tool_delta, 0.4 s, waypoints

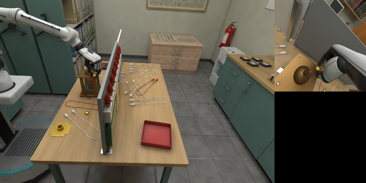R -273 560 997, -3 100 -9, 100 3 1, 9, tips 19 45 177, 25 87 179, 8 63 99, -14 58 88, -31 58 79. Base. Camera 753, 3 57 82, 100 -6 0

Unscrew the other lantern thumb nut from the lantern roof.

R499500501500500500491t494520497i508480495m500500500r500500499l500500500 B500500500
